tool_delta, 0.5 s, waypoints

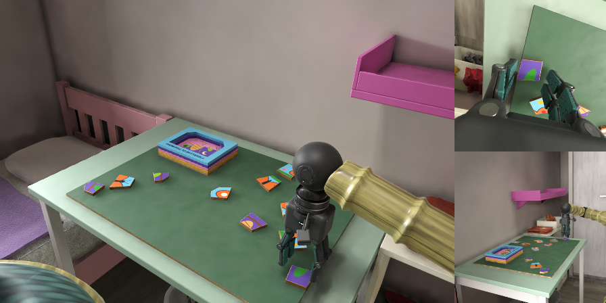R 167 558 541, 1 100 0, -81 1 59, 58. Camera 619, 1 49 87, 100 -2 0

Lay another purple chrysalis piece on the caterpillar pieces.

R500501531500500502500
